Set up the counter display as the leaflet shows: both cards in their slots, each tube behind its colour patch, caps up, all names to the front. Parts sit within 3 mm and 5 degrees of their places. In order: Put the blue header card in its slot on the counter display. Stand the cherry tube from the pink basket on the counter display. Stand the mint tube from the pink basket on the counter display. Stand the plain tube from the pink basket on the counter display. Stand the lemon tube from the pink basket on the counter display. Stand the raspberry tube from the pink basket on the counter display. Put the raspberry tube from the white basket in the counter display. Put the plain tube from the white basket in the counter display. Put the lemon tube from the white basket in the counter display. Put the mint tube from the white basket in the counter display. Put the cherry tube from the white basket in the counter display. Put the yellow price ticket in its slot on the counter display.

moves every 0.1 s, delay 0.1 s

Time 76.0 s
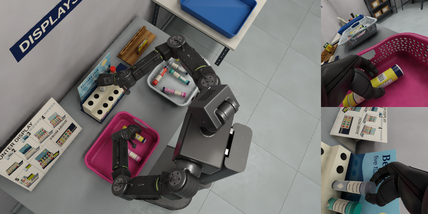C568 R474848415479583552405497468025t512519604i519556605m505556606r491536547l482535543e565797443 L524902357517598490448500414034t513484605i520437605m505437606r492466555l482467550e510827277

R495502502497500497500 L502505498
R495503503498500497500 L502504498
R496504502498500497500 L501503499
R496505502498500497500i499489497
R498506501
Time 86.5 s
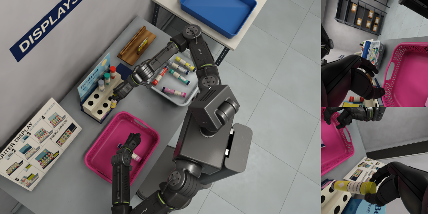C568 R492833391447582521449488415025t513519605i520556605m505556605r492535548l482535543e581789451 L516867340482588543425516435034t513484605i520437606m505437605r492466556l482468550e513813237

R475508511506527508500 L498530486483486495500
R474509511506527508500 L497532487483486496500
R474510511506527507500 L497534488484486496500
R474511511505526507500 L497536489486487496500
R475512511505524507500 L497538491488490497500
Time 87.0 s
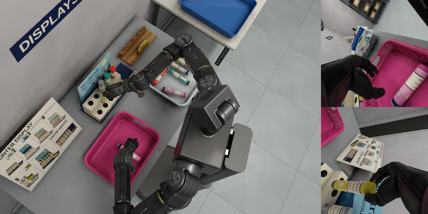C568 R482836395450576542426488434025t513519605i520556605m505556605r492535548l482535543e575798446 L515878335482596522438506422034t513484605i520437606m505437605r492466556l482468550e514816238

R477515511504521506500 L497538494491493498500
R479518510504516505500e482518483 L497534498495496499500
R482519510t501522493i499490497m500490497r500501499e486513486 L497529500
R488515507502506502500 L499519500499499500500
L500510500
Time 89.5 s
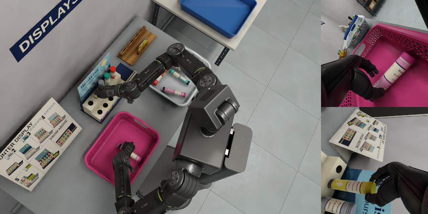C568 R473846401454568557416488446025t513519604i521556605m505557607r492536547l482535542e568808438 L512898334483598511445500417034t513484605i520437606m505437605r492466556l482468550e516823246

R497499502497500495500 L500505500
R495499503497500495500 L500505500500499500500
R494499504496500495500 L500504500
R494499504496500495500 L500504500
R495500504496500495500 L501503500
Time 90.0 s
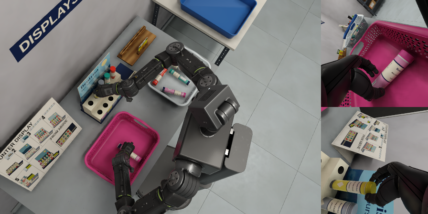C568 R471847402459573554416492447025t513519604i521556605m505557607r492536547l482535542e566805439 L511900334483598511445500416034t513484605i520437606m505437605r492466556l482468550e516824246

R495500504497500495500 L501503500
R494500504497500496500 L501503500
R494501504497500496500 L500504500
R494501504497500496500 L500504500
R494501504498500496500 L500504500
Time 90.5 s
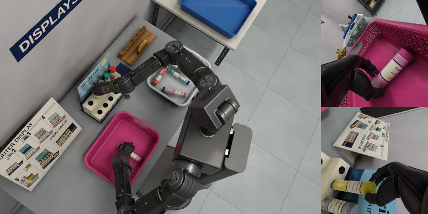C568 R469847404464578551415495447025t513519604i521556605m505557607r492536547l482535542e563804439 L511902334483598511445500416034t513484605i520437606m505437605r492466556l482468550e517824247

R495501504498500496500 L500504500
R495502504498500497500 L500505500
R495502503497500497500 L500505500
R495503503497500497500
R495503503498500497500
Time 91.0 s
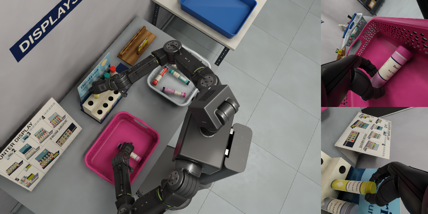C568 R466849405467581548415497447025t513519604i521556605m505557607r492536547l482535542e561803438 L511904335483598511445500416034t513484605i520437606m505437605r492466556l482468550e517825248

R496504503498500497500t502521494i498489497m500488495
R497504502498500497500
R497505502498500497500
R499506501
R500506501
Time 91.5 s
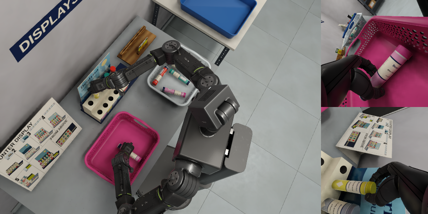C568 R465851406471584546415499447025t513519604i520556606m506556606r492536547l482535542e560802437 L511904335483598511445500416034t513484605i520437606m505437605r492466556l482468550e517825248

R501507500
R501507500
R501507499
R501507499
R501507499
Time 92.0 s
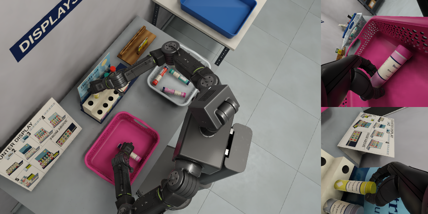C568 R464854406472584545415500447025t513519604i520556606m506556606r492536547l482535542e560803437 L511904335483598511445500416034t513484605i520437606m505437605r492466556l482468550e517825248

R501507499
R501507499
R501507499
R501507500
R501506500
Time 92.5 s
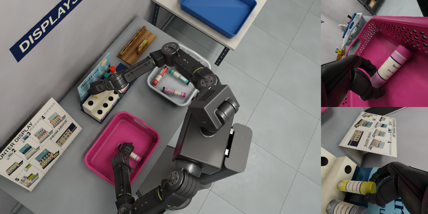C568 R464857406472584545415500447025t513519604i520556606m506556606r492536547l482535542e560805436 L511904335483598511445500416034t513484605i520437606m505437605r492466556l482468550e517825248

R501504500
hold
hold
hold
Rt501514497i499493498m499492497 Lt500495500i500505500m500503500
R501498499t500503499i500498499m500498499 Lt500490500i500510500m500509500
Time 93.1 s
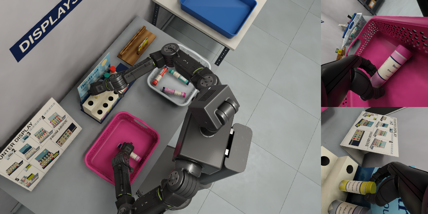C568 R464858406472584545415500447025t513519604i520556606m506556606r492536547l482535542e560805436 L511904335483598511445500416034t513484605i520438606m505437605r492466556l482468550e517825248

Rt500499500i500501500m500501500 Lt500496499i500502499m500501500
R502497499t500499500i500502500m500501500 Lt501489497i499505498m500504498r500500498l500499499
R502493499t500499500i500502500m500502500e498494502 Lt502479493i499509497m500508497l500500498
R503488498t500498500i500503500m500502500 L501497500t502475491i498513497m500511496r500500497l501500498
R503482497t500494500i500506500m500508499r500500501l500500501 L501484500l501500498
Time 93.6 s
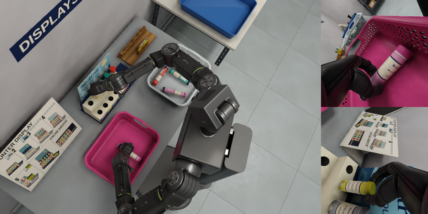C568 R464857406471584545415500447030t513516605i521559605m505559607r492536547l482535542e560804436 L511904335483598511445500416023t513477604i520442605m506441605r492466554l482467548e517825248

R505477494499500501500t500490500i499511500m500512499r500497503l501498504 L501469500501499499500t502476491i498514496m499512496r500500498l501499498
R507474490497501503500t500490500i499512500m500512499r500499504l500499503 L496454502502495496500r500500498l500500498e489483487
R511474487495502505500t500495500r500498504l500499505 L490447505502490492500r500500498l500500498
R514476484494503507500t500498500i500503500r500500505 L483450510503485489500
R515480482492503508500l501499503 L478459513504482486500i499514496r500500498l500499498
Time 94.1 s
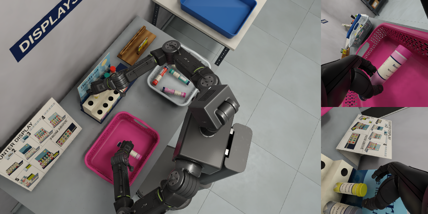C568 R466850404470585544415496448054t513506605i520572606m505572606r492534551l482534546e561802438 L510893335486598512449503414023t513477604i519442605m505442604r492466551l482467546e515821245

R516485481492503509500r500500502l501499502 L475470515505480485500
R516488480491503509500r500500501 L473477516506479484500
R517491480491503510500r500500501 L472482516506479484500r500499498l500499499
R517492480491503510500 L472485516506478484500
R517493481491503510500m500499500 L472487515506478484500
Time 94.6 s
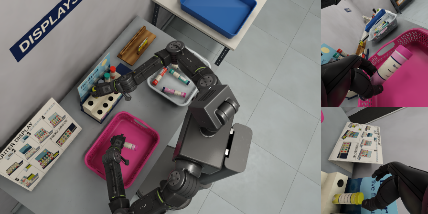C568 R472843396461585535414480454055t513506605i520572606m505573605r492534555l482532550e568806440 L500880341503599517477517404023t513477604i520442605m505442604r492466548l482465543e512819245

R516494480491503509500 L473489516506478484500
R516495480491503509500 L473490516506478484500
R516495480491503510500 L473490516505478484500r500499499
R515496480491503510500 L473491515505478484500
R515497480491503510500 L473491515505478485500
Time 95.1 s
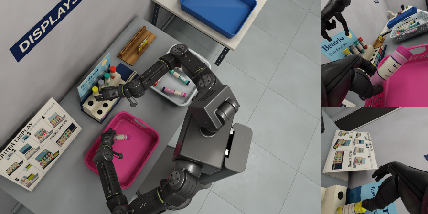C568 R478841388452584526416464460054t513506605i520572606m505572605r492534555l482532550e574812438 L489876348518594527511526404023t513477604i520442605m505442604r492465547l482465543e512821249

R515497480491503510500e512516492 L473492515506478485500
R514499480491503509500 L473492515506478485500
R513499481491503509500 L473492515506478484500
R511501482492503508500 L474492516505478484500
R509503483492503508500 L474492516505478484500e494500515
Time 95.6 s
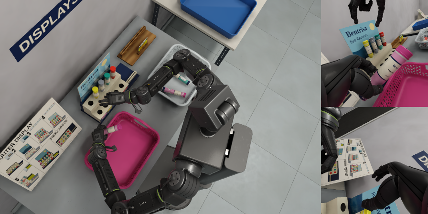C568 R483840381443580518419449469054t513506605i520572606m505572605r492534555l482532550e579819435 L479873354528587541543527414023t512477604i520442605m505442604r492464547l482465543e511823254

R506506483493502507500 L476492516505479485500
R502510485495502506500 L477492515505480486500
R497513487496501504500 L481492514505482487500
R494514490 L485490513504485489500
R493513493 L490488511503487492500
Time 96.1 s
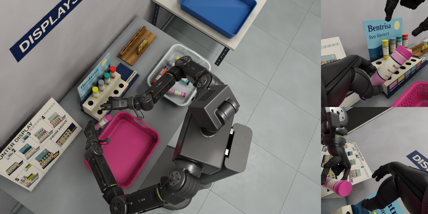C568 R484844375437576514423441476054t513506605i520572606m505572605r492534555l482532550e581825429 L469870361532578554569521431023t512477604i520442605m505442604r492464547l482465543e509823259

R495509496 L495490508502492495500
L499493505
hold
hold
hold
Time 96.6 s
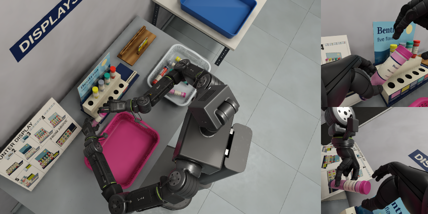C568 R482847373437576513423440476054t513506605i520572606m505572605r492534555l482532550e581827427 L467867364531575559576518437023t512477604i520442605m505442604r492464547l482465543e508822260

hold
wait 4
R498504497500499502500t500505500i500495500m500494500
R495508495501499503500t500511500i500490500m500489500
R493510494501498504500t500511500i500489500m500488500
R495509494t500511500i500488500m500488500
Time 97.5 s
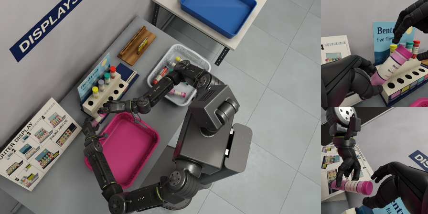C568 R480849373435575513425439475036t513514605i520564606m505562606r492534555l482532550e580828426 L467867364531575559576518437023t512477604i520442605m505442604r492464547l482465543e508822260

R497506496t500510500i500488500m500489500
Ri500494500m500497500
Rt500504499i500498499m500497499 L502498500
Rt502513497i499495498m500494497r500500498l500501499
Rt502520494i498491497m500490496l500500498
Rt503522493i498490497m499489495r500500497l501500498
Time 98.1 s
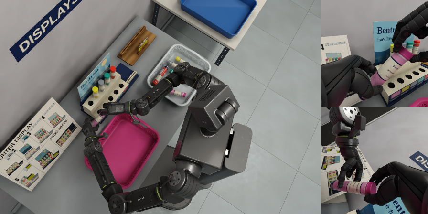C568 R479850372434574513426438475026t512518605i520556605m505557606r492534554l482533549e580829425 L467867364531575559576518437023t512477604i520442605m505442604r492464547l482465543e508822260

Rt503523493i498488497m499487495l501500498 Lt504476491
Rr500500498l501500498
Ri499489497r500500498l500500498 Lt503481494i499511497m500509497
Lt501494498i500504499m500503499
Rm500488496r500500498l500500498 L502498499t500501500i500499500m500499500
L501497499t500501500
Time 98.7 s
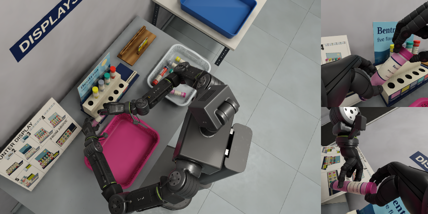C568 R479850372434574513426438474025t513519605i520555605m505556606r492534550l482533546e580829425 L467867364531575559576518437025t511479604i520442605m505441605r492464547l482465543e508822260

Rt502522493r500500498l500501498 L501497498t500501500i500498500m500498500
L499494496t500501500i500498500m500498500
R501499500 L498491493t500503500i500496500m500497500
R501501506503500499500m500488495r499501499l500501499 L496487489i500497500
R501502512506500497500 L495484486t501503500i500499500m500499500r500500501l500500501
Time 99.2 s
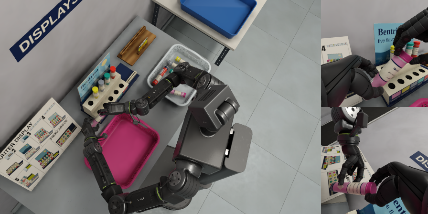C568 R479850372434574513426438474024t513519604i520555605m505556606r492534548l482534543e580829425 L467865362531575559576518437032t511482604i520437605m505437605r492464547l482465543e508821259

R498498516511501494500 L493482482m500501500r500501505l501502502
R494492517515501492500 L492481480m500501500r500501504l500502504
R490485516519501490500r500501499l500501500 L490483476l500501503
R488482516521501489500e467476512 L489484473r500500502
R487480516522501488500 L489486471m500499501l500500501
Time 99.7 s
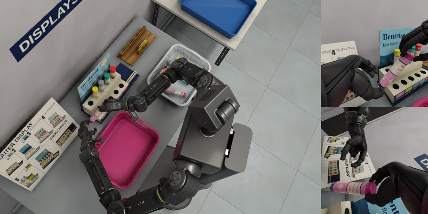C568 R477848379441576528420452464024t513519604i520555605m505556606r491535547l482535543e574823429 L463858354531575559576518438033t512484604i520437605m505438605r492466551l482467547e507818252

R486480516522501488500 L490489470r500500502l500500501
R486481516521501488500 L491491472l500500501
R486483515519500489500 L492493473r500500502l501500501
R485488515517500490500 L492494475r500501502l501500502
R484494514515500492500 L493494477r500500502e502493488
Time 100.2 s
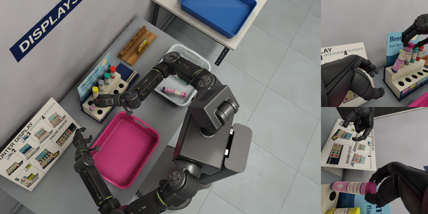C568 R471841385453573549414475455024t513519604i520555605m505556606r491535547l482535543e562815431 L459855343531575559576518437034t512484604i520437605m505437606r492466554l482467549e509815245

R484504514511501494500 L493495479r500500501
R486510512507501496500 L495496482l500500501
R491511508 L497497487
hold
hold
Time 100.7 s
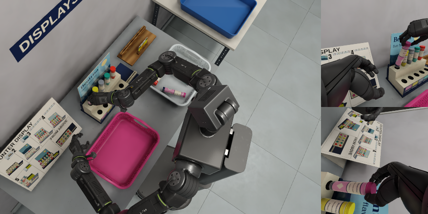C568 R466844390458570557413485453024t513519604i520555605m505556606r491535547l482535543e558813429 L457854337531575559576518437034t512484604i520437605m505437606r492466555l482467550e510813241

hold
L501499500
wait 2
R501501499501500501500
R501504499
R501506499501499502500
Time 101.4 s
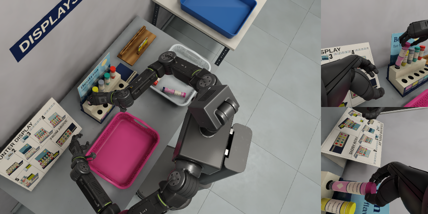C568 R465845390457570557413485453024t513519604i520555605m505556606r491535547l482535543e558814429 L457854337531575559576518437034t512484604i520437605m505437606r492466555l482467550e510813241

R501506500
R502505499499500500500
R503502499499500499500
R502500499498500497500
R502498500497500496500
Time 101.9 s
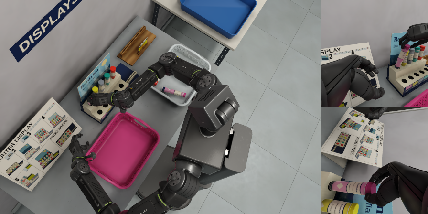C568 R466847390457570557413485453024t513519604i520555605m505556606r491535547l482535543e559814428 L457854337531575559576518437034t512484604i520437605m505437606r492466555l482467550e510813241

R499498501496500495500
R497498503496500494500
R495499504497500494500
R494499505497500495500
R494500505497500495500
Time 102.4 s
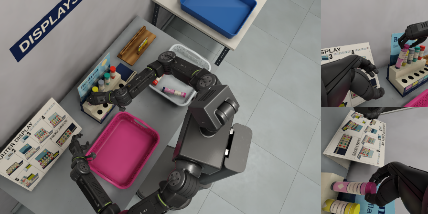C568 R464847391463576554412489454024t513519604i520555605m505556606r491535547l482535543e557812429 L457854337531575559576518437034t512484604i520437605m505437606r492466555l482467550e510813241

R495500505497500496500
R495500505497500496500t502522494m499487494r500501500
R495500504497500496500
R495500504497500496500
R495501504497500496500
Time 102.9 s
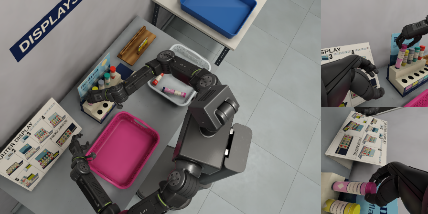C568 R462847392467580550412493454024t513519604i520555605m504556606r491536547l482535543e555811429 L457854337531575559576518437034t512484604i520437605m505437606r492466555l482467550e510813241

R494501504497500496500
R494502505497500497500
R495502504497500497500
R495502504497500497500
R496502504498500497500e493494499
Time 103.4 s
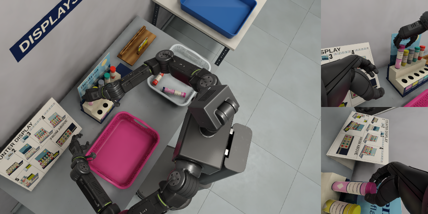C568 R459849394471583547411495454024t513518605i520555605m504556606r491536547l482535543e553809428 L457854337531575559576518437034t512484604i520437605m505437606r492466555l482467550e510813241

R495503504498500497500
R496504503498500497500
R497505503498500497500
R498506502498500498500
R499506502
